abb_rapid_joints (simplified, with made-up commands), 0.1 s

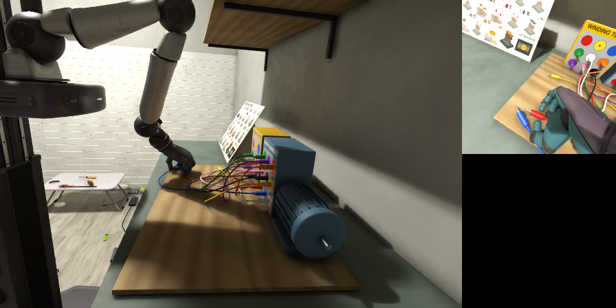R joints -8 75 21 121 2 -53 0, 371 247 828, -7 34 -94, 98 21 0, 9, tips 18 30 106, 18 64 108, 7 44 74, -10 40 66, -21 39 60. Torso joints 829. Base. Camera 557 -652 1154, 0 97 -26, 100 1 6
MoveAbsJ [-8.0,75.1,21.2,121.4,1.7,-53.1,0.2], v10, fine, tool0;
g_MoveTo 9.3;
Set_thumb [17.6,29.6,106.4];
Set_index [17.6,63.9,107.9];
Set_middle [6.7,43.9,73.9];
Set_ring [-9.9,40.4,65.8];
Set_little [-21.2,39.4,59.6];
Set_torso [828.7];
Set_base [0.0,0.0,0.0];

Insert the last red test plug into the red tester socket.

MoveAbsJ [-8.0,75.3,21.1,121.3,1.6,-53.2,0.2], v10, fine, tool0;
g_MoveTo 4.9;
Set_thumb [17.6,34.6,106.4];
Set_index [18.6,58.9,107.9];
Set_middle [6.7,43.9,74.1];
Set_ring [-10.0,40.4,65.5];
Set_little [-20.9,39.5,59.4];
Set_base [0.2,0.0,0.0];
